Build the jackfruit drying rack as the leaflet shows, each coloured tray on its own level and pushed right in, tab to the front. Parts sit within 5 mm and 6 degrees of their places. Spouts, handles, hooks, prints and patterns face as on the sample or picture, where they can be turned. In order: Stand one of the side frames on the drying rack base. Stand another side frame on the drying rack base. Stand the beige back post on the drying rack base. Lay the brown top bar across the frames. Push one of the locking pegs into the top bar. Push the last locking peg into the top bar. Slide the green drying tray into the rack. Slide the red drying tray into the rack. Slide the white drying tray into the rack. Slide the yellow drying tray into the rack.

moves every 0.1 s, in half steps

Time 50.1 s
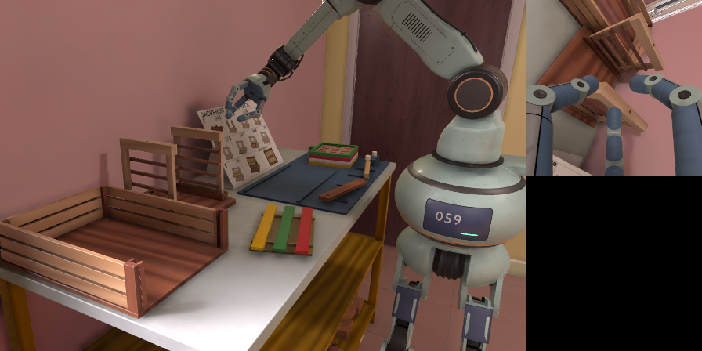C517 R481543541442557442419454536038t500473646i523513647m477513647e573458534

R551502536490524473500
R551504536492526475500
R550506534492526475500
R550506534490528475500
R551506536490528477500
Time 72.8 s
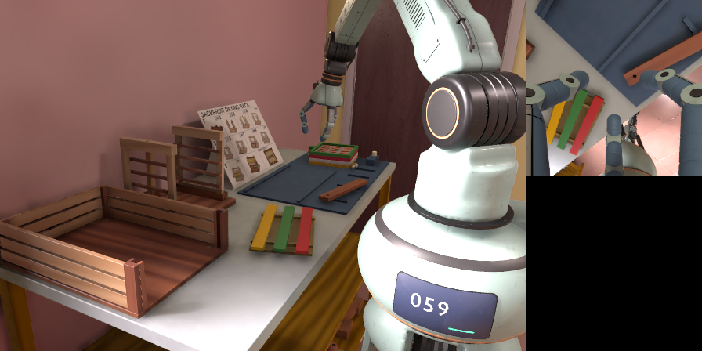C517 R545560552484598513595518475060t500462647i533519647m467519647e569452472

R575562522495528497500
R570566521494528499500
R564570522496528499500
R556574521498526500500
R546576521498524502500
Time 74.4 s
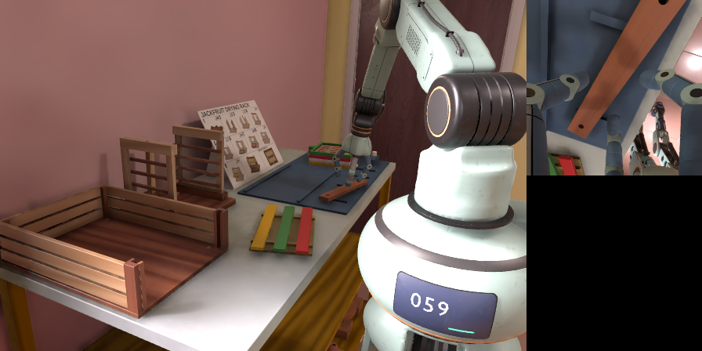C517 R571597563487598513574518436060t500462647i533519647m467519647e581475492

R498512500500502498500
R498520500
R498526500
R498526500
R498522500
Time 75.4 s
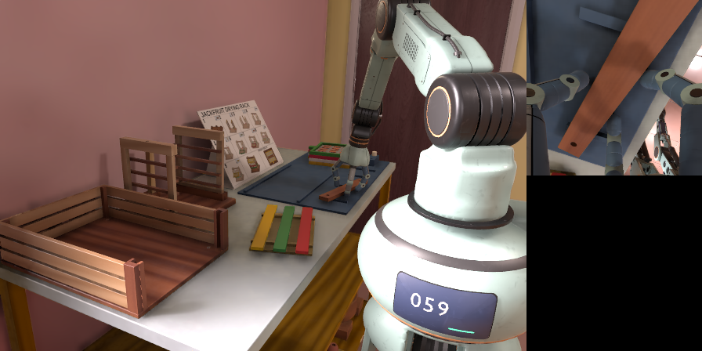C517 R570606563488598513574518435060t500462647i533519647m467519647e580481495

Rt500512500i489494500m510494500
Ri490494500m510494500
Rt500503498i496497498m504497498
Rt500507497i492494496m508494496
Rt500513495i486490493m514491493
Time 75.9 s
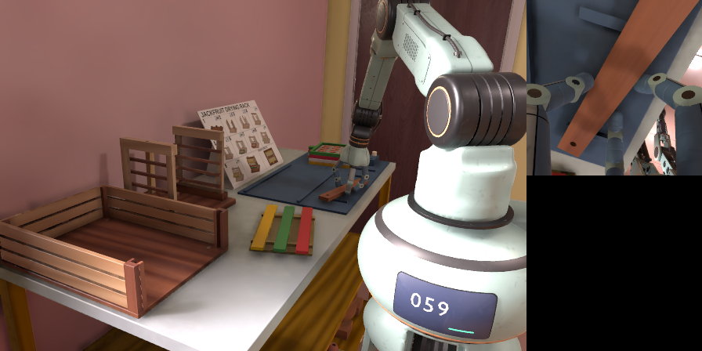C517 R570606563488598513574518435045t500467647i525516646m475516646e580481495

R500498500
R500492500t500516495i488490495m512491495
R500484500i491491496
R500474500
R500466500
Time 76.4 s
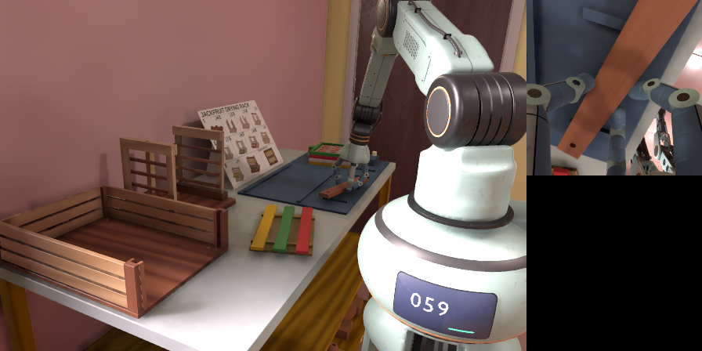C517 R570603563488598513574518435035t500468647i517515644m483515643e580479494

R500466500
R500472500
hold
R500496500
hold
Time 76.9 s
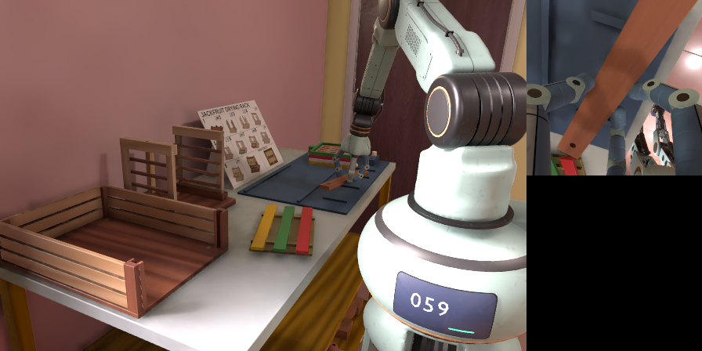C517 R570597563488598513574518435035t500468647i517515644m483515643e580475492

hold
R486486500502500502500
R469472499502498502500
R453458496502496502500
R440450492503496504500
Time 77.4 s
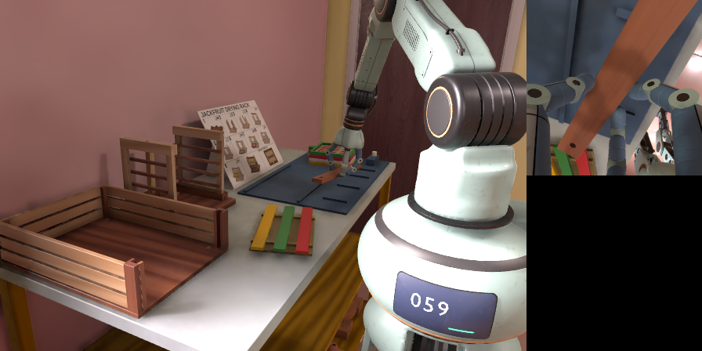C517 R563590562486598514575520437035t500468647i517515644m483515643e577471490

R429446487505496505500
R422444482505496507500
R416446481505496507500
R416448479503496506500
R416450479503494506500
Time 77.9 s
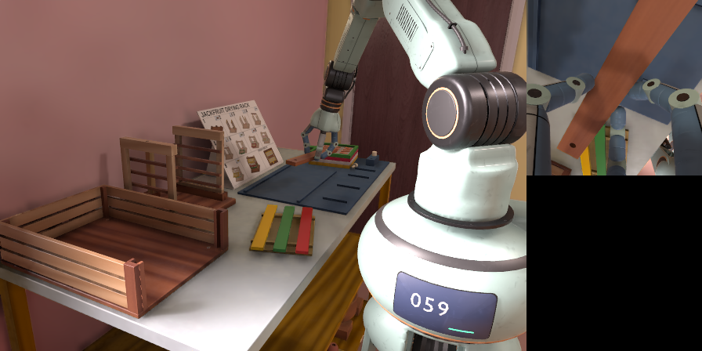C517 R540575557480596518576526441035t500468647i517515644m483515643e567462480

R415450477503494504500
R415452475503496504500
R413454476503496504500
R413456476502494502500
R411454476500494502500
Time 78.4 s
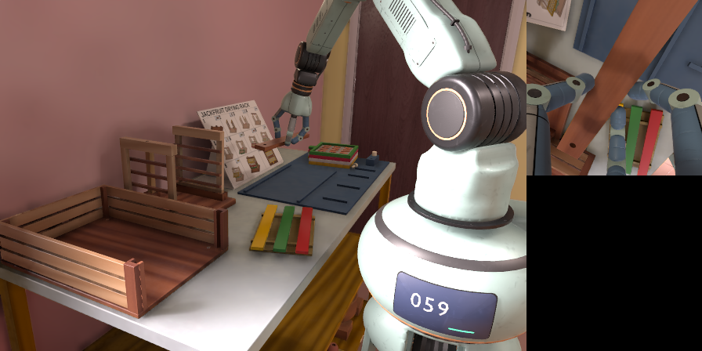C517 R516563551477596519578530445035t500468647i517515644m483515643e558456471

R409456474500496502500
R407456475500496500500
R409458474500496500500
R408460472500496500500
R408464472500494498500
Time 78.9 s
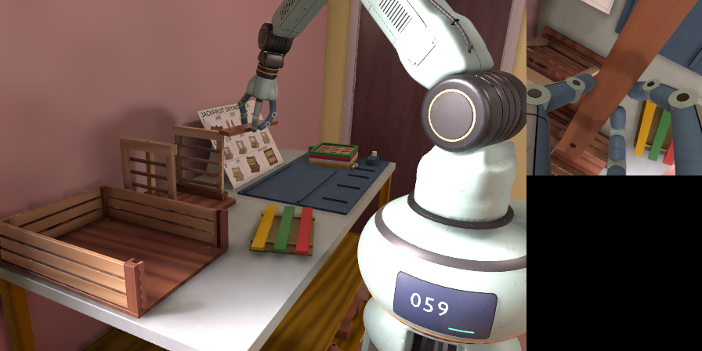C517 R491551543477596519580529448035t500468647i517515644m483515643e548455465

R406466473498494498500
R406468473498496498500
R406470473497496496500
R408476472497496496500
R406480473497496496500
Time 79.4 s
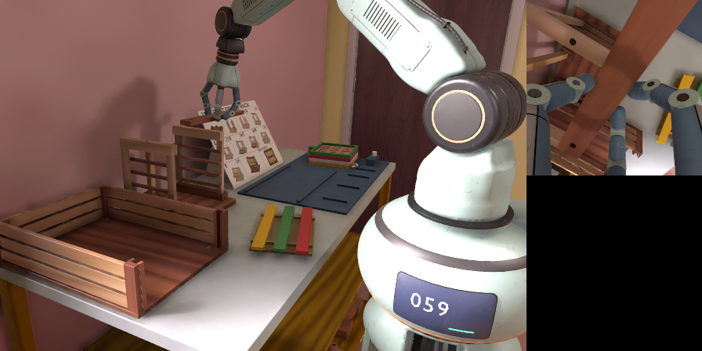C517 R466543535480597515583525451035t500468647i517515644m483515643e536461462

R408488470497496494500
R412500470495496495500
R423514472495496495500
R435526476497498496500
R452532479498498498500
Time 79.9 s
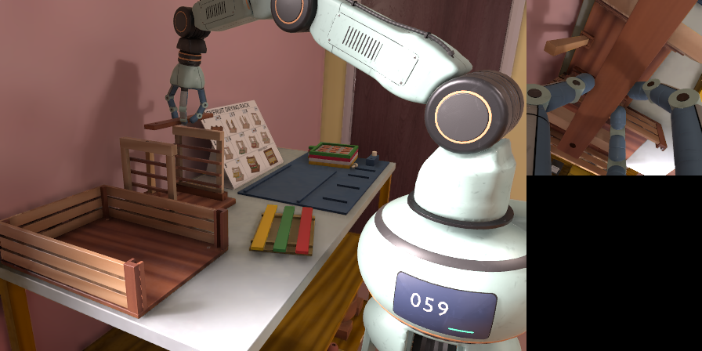C517 R445546528485598511586519453035t500468647i517515644m483515643e521479464

R469528485
R487516492
R496506499500500500500
R500500500
hold
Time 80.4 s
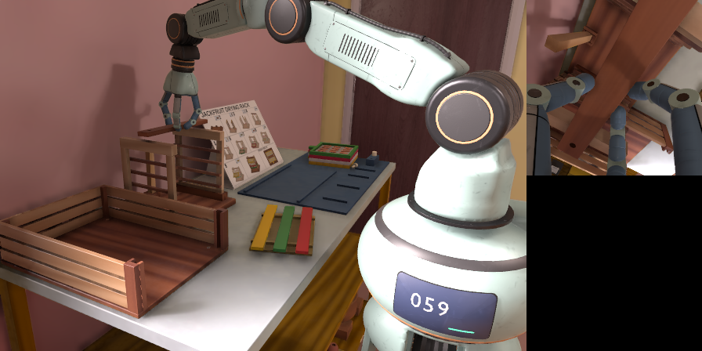C517 R442549526485598511586518453035t500468647i517515644m483515643e518484464

hold
R500504500
R498508498
R498512498
R498514498500500502500
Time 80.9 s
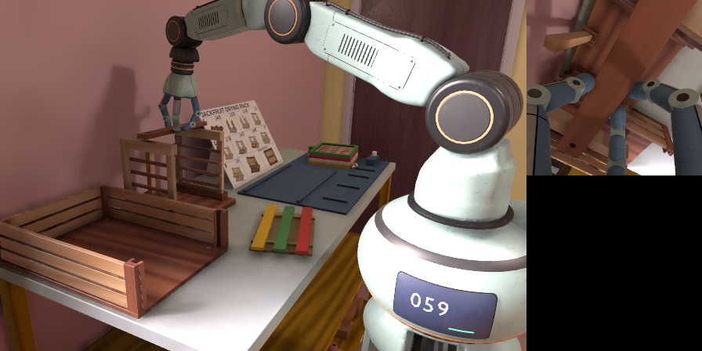C517 R441551526485598511586518453035t500468647i517515644m483515643e518484464

R500512500
R500506500
hold
R500502500
hold
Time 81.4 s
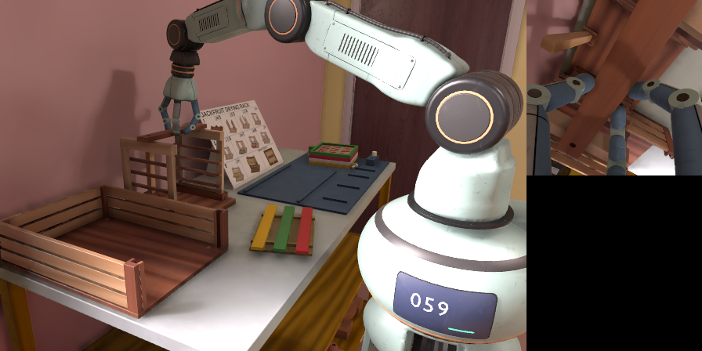C517 R441553526484598511586519453035t500468647i516515644m483515643e518484464

hold
Rt500515495i493492496m506493497
Rt500510497i499496498m501496499
Rt500500499i509502501m491502502
Rt500493500i517506503m484506503
Rt500491500i517506503m482506503
Rt500492500i515504502m485504502
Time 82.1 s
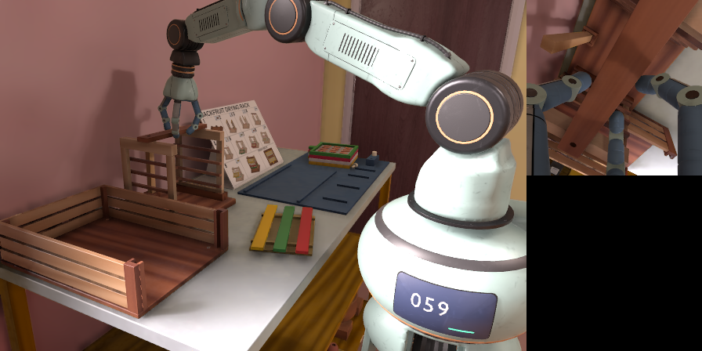C517 R441553526484598511586519453056t500463646i529519646m471519646e518484464

Rt500497500i506501500m494501500
Ri502499500
Ri499499500m501499500
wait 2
R500490500
R504480501500498500500
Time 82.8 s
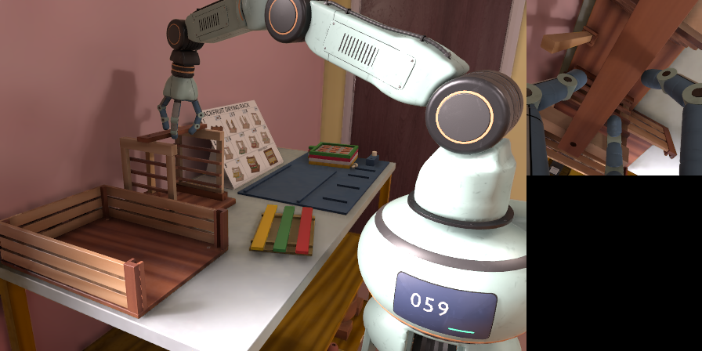C517 R441552526484598511586519453064t500460646i535520647m465520647e518483464

R513474508502494500500
R525472514502490498500t500506500i495497500m505497500
R540472522504484497500t500512500i489494500m510494500
R552478530506476499500t500512500m510494500
R560488533508470499500t500509500
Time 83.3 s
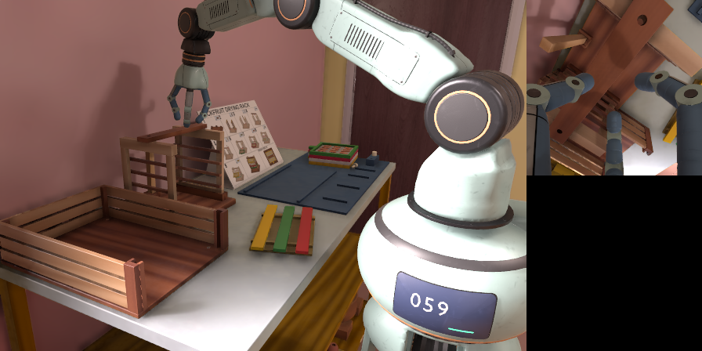C517 R450545531484598512592520465046t500470647i527515647m473516647e524476464

R562498532510466496500t500504499i494497498m506497498
R562504532510464496500t500504500i496498500m504498500
R560506533510464496500t500503499i495497499m505497499
R562506532511464494500t500508497i491494496m509495496
R562508532511464494500t500502499i498499499m502499499
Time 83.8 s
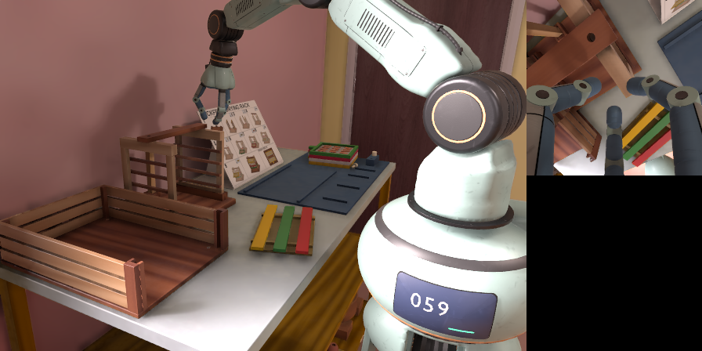C517 R466546540483597515598518499028t500477645i519511645m481511645e533467466

R562508532509464494500t500505499i494496498m506496498
R562510532509464494500t500498502i501501502m498501502
R562510532509464492500t500503499i494497498m505497498
R562512532509464492500t500496502i505503503m495503503
R560512533509466492500i505503502
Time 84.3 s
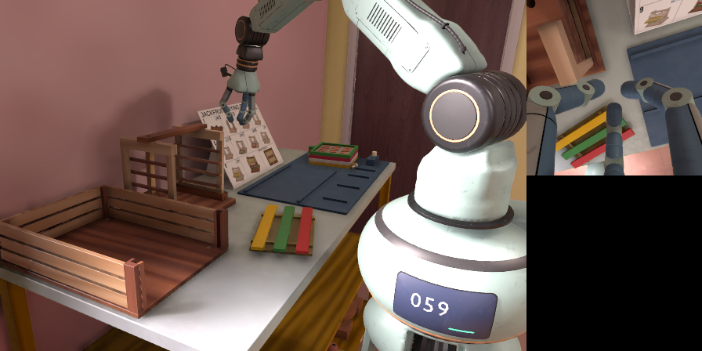C517 R484549549482597518594511533021t500480645i514508644m485509644e541463469

R562514534509466492500
R564514534509464490500
R564514534509464490500
R564516534509464490500
R564516532509466490500
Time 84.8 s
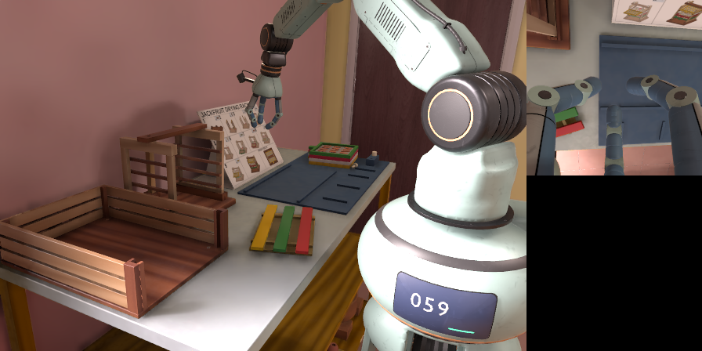C517 R501553558484597521578500563031t500476647i520512647m479512647e549462473

R564516532509466490500
R564516534508466489500
R564518534508466489500
R564520532506466489500
R564520532506466487500
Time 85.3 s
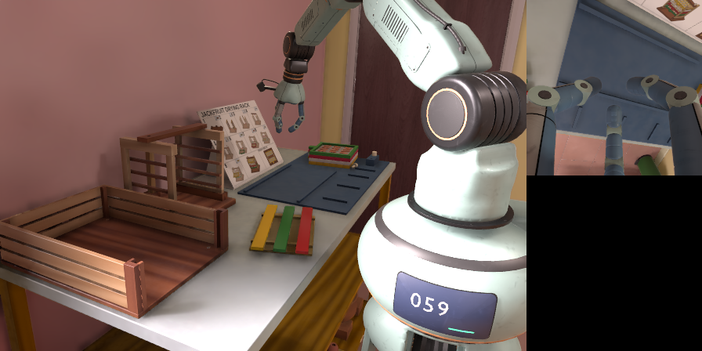C517 R519557567486596523553488584031t500476647i520512647m479512647e556463478

R564520534506466487500
R562520532506468487500
R562522532506468487500
R564522532504468487500
R566522532504468485500
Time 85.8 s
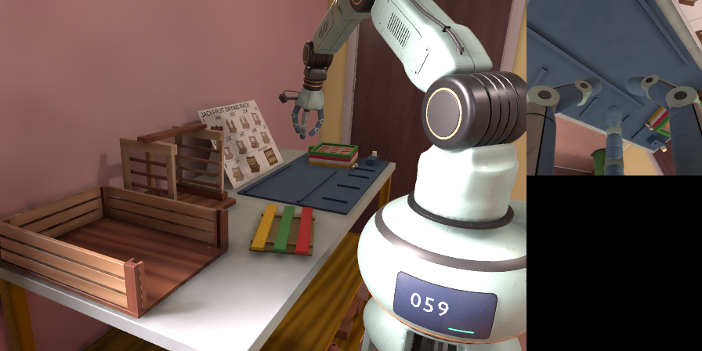C517 R536563576491597524523479595031t500476647i520512647m479512647e563468484

R564522532504468485500
R564526532504468485500
R562526530502468486500
R561526529501468484500
R561526529501470484500
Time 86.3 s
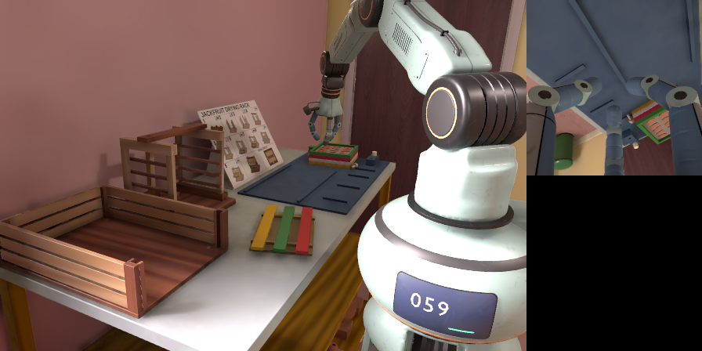C517 R554570585498597524490476596031t500476647i520512647m479512647e569475491

R559528529499470484500
R559532527499472484500
R557534525500472486500
R556536523497472484500
R554540520497472484500
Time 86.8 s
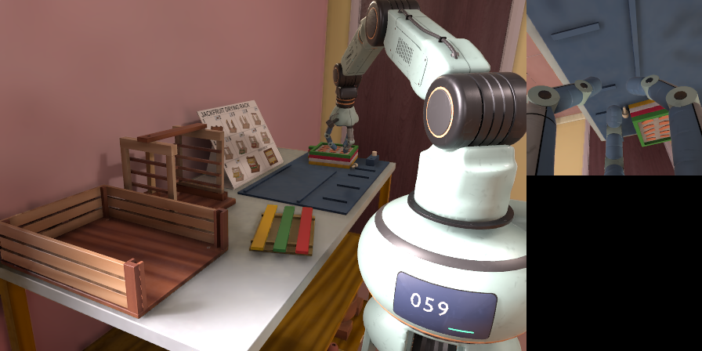C517 R570579592505597523461481590031t500476647i520512647m479512647e575486497

R549544514498476486500
R542544509498482488500
R531540503499486492500
R520530501499492494500
R510518498
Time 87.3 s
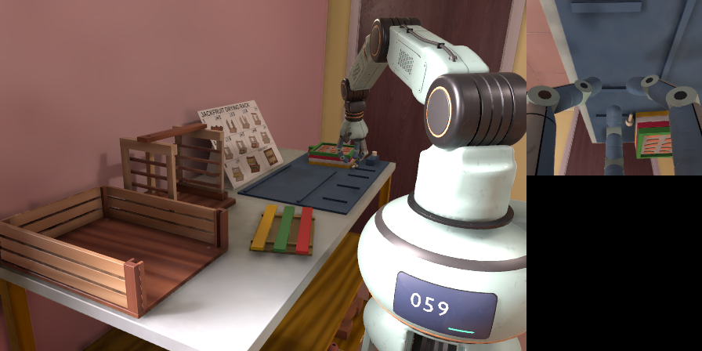C517 R581589594511597522445487582031t500476647i520512647m479512647e579494500

hold
R500500500500500500500
hold
B499500500
B494500500
B484500500
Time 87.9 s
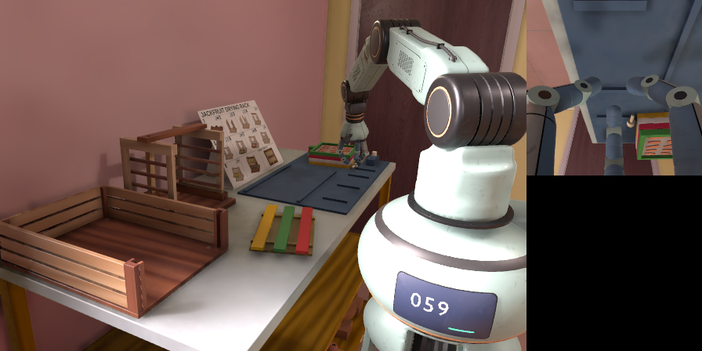C517 R581590594511597522445487582031t500476647i520512647m479512647e579494501

B472501500
B462501500
B452501500
B444501500
B439501500
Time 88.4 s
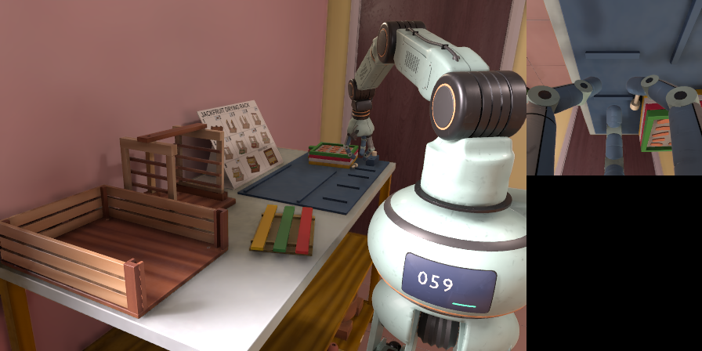C517 R592590614511597523445487582031t500476647i520512647m479512647e590494520

B436501500
B434501500
B434501500
B438501501
B443501501
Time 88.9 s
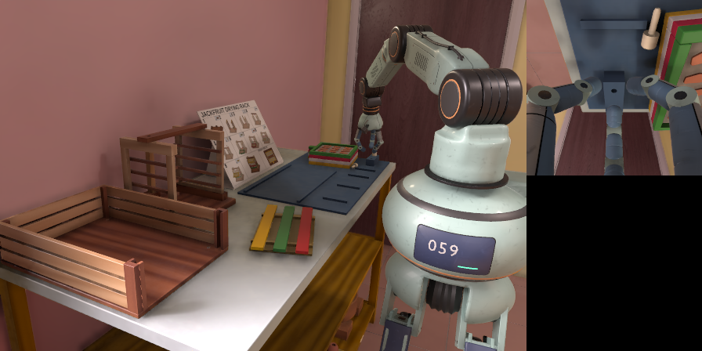C517 R608590645511597522445488582031t500476647i520512647m479512647e606494551

B449501500
B457501500
B468501500
B479501500
B490500500
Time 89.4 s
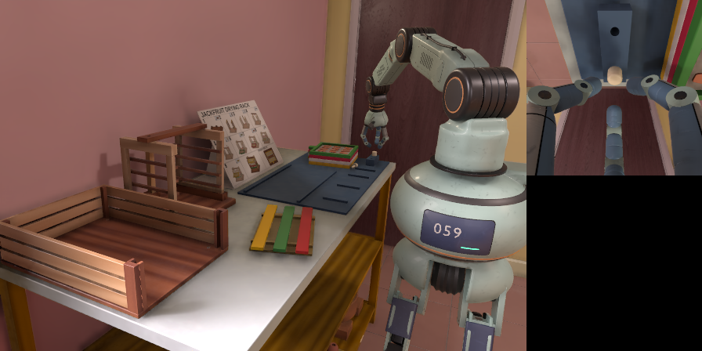C517 R619591664511597522445488582031t500476647i520512647m479512647e616494570

hold
hold
hold
hold
hold
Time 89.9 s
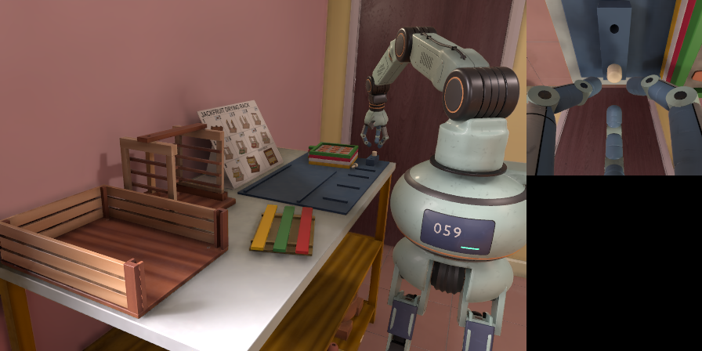C517 R618590664511597522445487582031t500476647i520512647m479512647e616494570

hold
hold
R500506500
R500514502
R501522504
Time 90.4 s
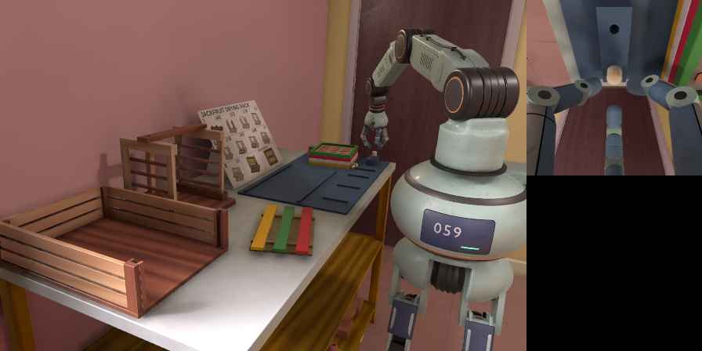C517 R618592664511597522445487582031t500476647i520512647m479512647e616495571

R501528504500498500500
R502528502
R502526500
R500518500
R498514500
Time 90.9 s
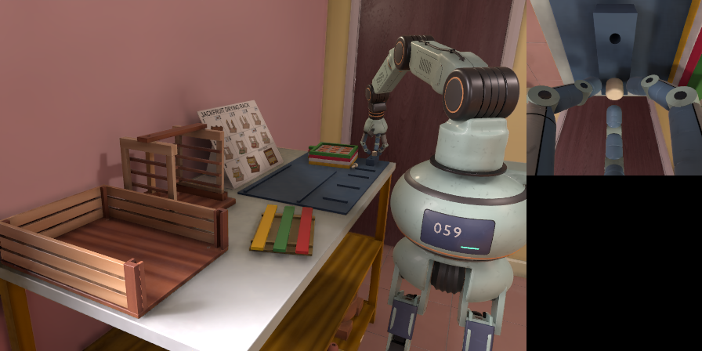C517 R619598665511597522444487582031t500476647i520512647m479512647e617500572

hold
hold
Rt500505500i496497500m505497500
hold
Rt500506500i496497500m506497500
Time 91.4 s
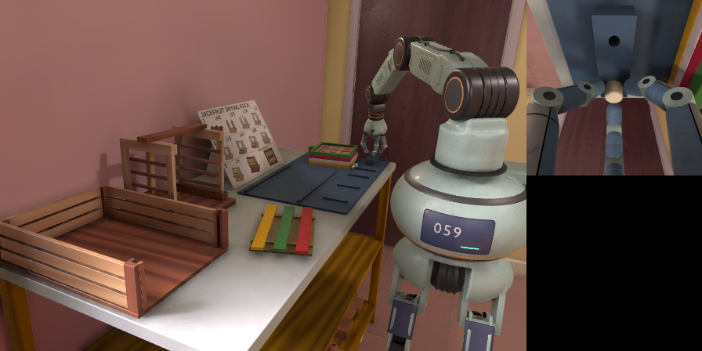C517 R619599665511597522444487582023t500480647i517510647m483510647e617501572

Rt500505500i495498500m506497500
Rt500505500i495498500m506497500
Rt500505500i495498500m506497499
Rt500503498i497498498m505497497
Rt500508496i490494494m512493493
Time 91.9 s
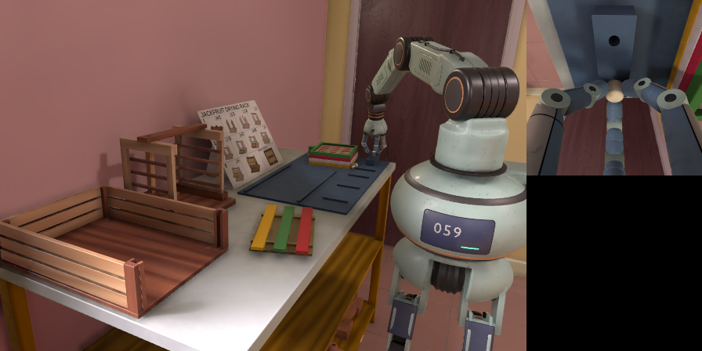C517 R619599665511597522444487582016t500484647i514508647m487508647e617501572

Rt500513492i483490489m518489488
Rt500515492i481489488m519488487
Rt500513494i484491491m516490491
R500494500t500510496i487493493m513492493
R500488500
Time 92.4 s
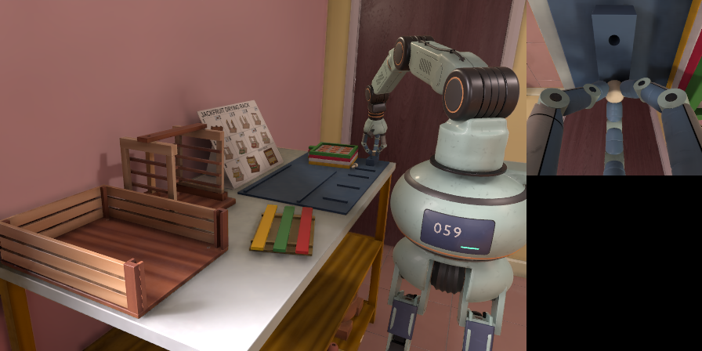C517 R619598665511597522444487582014t500485646i514507646m488507647e617501572

R500480500t500510495
R502472500
R500466502
R500464500
R500470500
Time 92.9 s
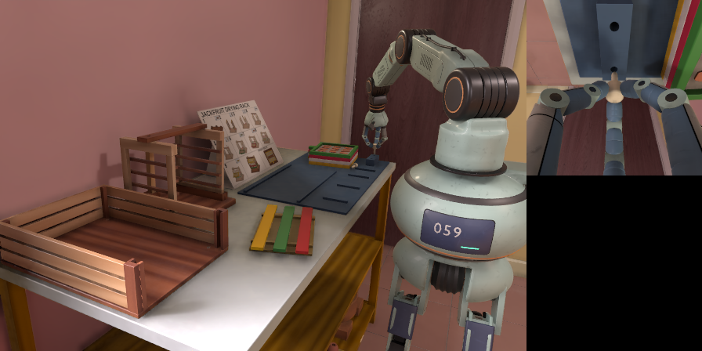C517 R619590665511597523444487582014t500485646i514508646m488507647e617496571

R500476500
R500488500
hold
hold
hold
R486490490500498500500
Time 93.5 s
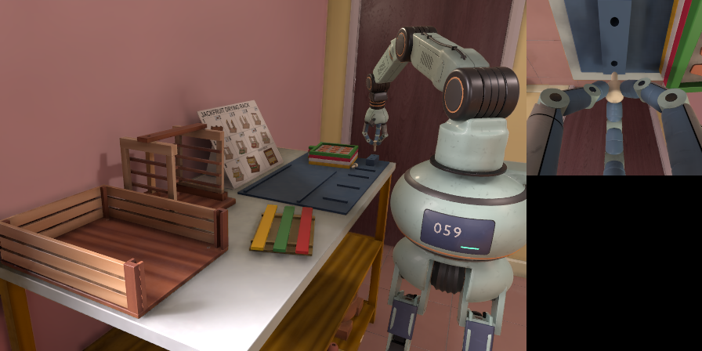C517 R619588665511597522444487582014t500485646i514508646m488507647e617494570

R470480480500494502500
R452470467501490504500
R438466457501486504500
R427462449501480504500
R422464444501478506500
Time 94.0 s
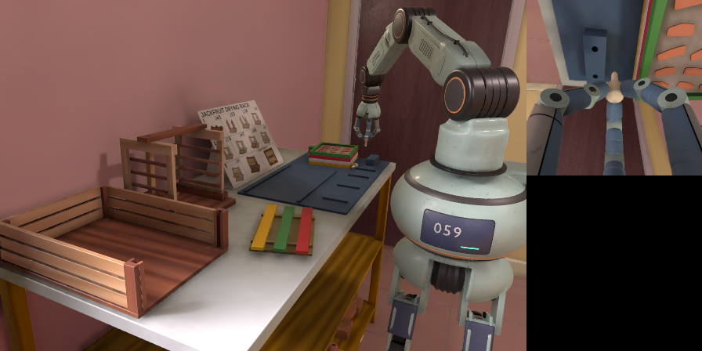C517 R605580655506597524435485575014t500485646i514508646m488507647e611479564

R419464440503476506500
R420466442503476504500t500512494i485492491m515491491
R420468442501476504500t500513493i483491490m516490490
R420468442501476504500t500512494i485492491m515491491
R420468442500476502500t500510495i487493493m513492493
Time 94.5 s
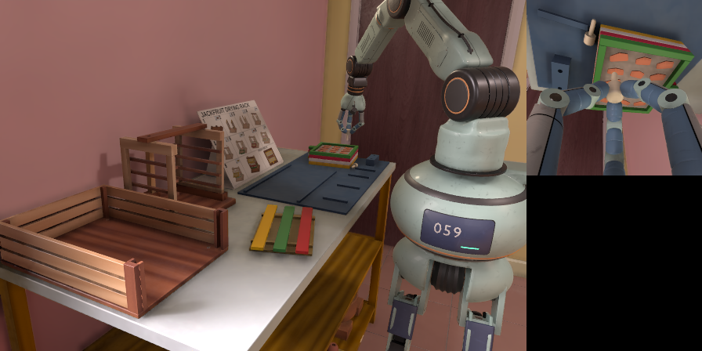C517 R582571640496596527421480558014t500485646i514508646m488507647e602464551

R417470441500476502500t500511494i485491491m515491491
R418472442500478502500t500510495i487492492m513492492
R420472442500478502500i487493493
R420472444502476502500m513493493
R420472442502476500500
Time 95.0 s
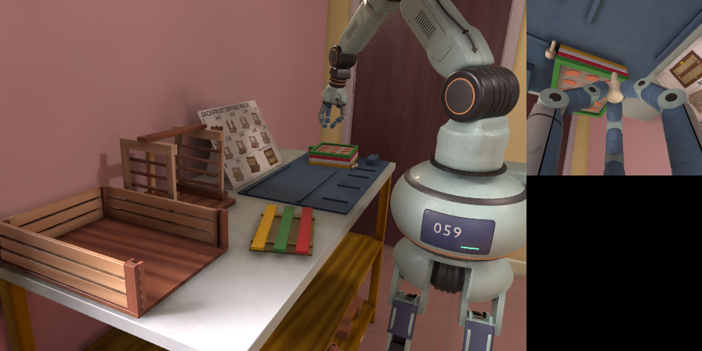C517 R560563624489596528410479539014t500485646i514507646m488507646e593455539

R418472442500478500500
R418472444500478500500
R420474444502476500500
R420474442502476500500
R418474442500478498500
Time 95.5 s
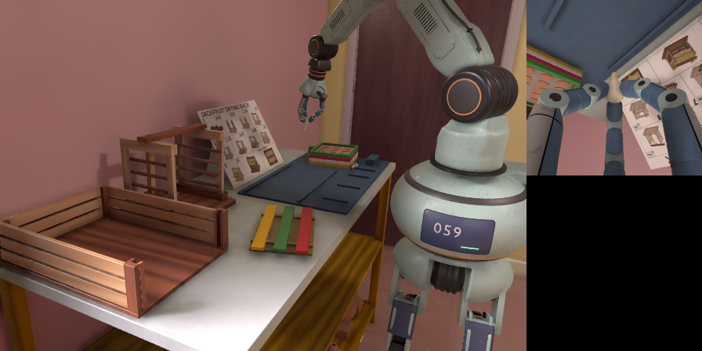C517 R537556608484595527404479518014t500485646i514508646m488507647e586450528

R418474444500478498500
R418474444500478498500m512492493
R418474442500476498500
R420476442500478498500
R418478444500478498500
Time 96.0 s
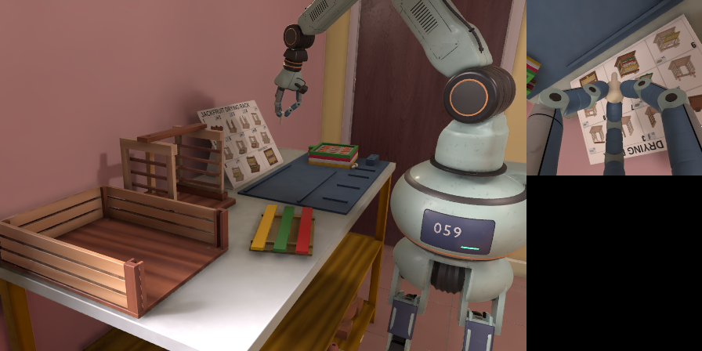C517 R515548592482596523402482498014t500485646i514508646m488507647e578449520

R418478442499478496500
R418478442499478496500
R418478444499478496500
R418478444497478496500
R418480444497478496500
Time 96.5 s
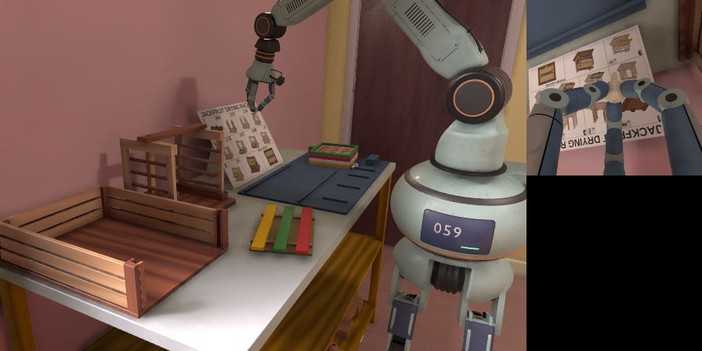C517 R492542576482596519404486478014t500485646i514508646m488507647e569453515

R416480445497478496500
R416482443497478496500
R416484443497478496500
R416486445497478496500t501511495i485492492m514492493
R418490446497480496500
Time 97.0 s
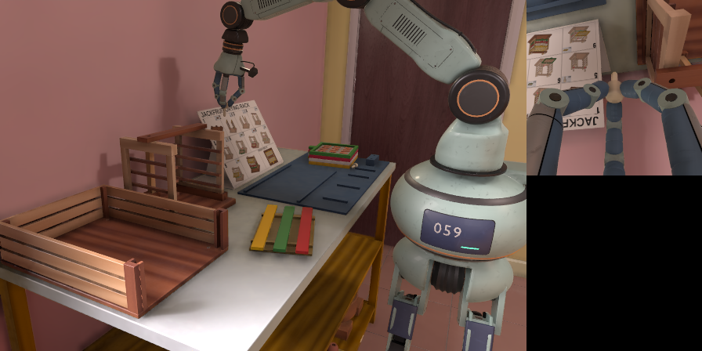C517 R469537560483598513410490458014t500485646i514508646m488507647e556464512

R425498449495482497500t501513494i484491490m515491491
R432504454495484497500t501514493i482490489m517490489
R449508464498490498500t501515492i481489488m518490488
R465510473500494500500
R484506486t501512493i484491490m515492491
